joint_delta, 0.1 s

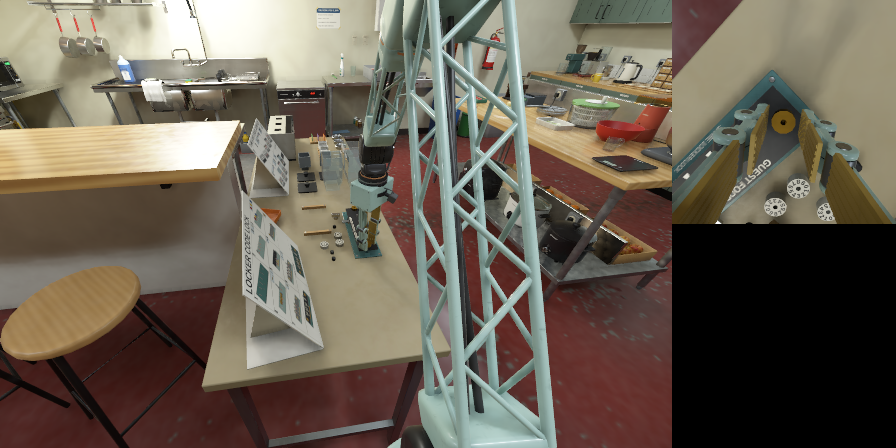R joints 27 35 113 -1 32 138, 646 -319 58, 0 -1 -100, -27 96 0, 37. Torso joints 34. Base. Head -31 36. Camera 55 165 680, 69 -41 -59, -51 -86 0

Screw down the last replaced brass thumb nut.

R500500501500498305500 B500500500
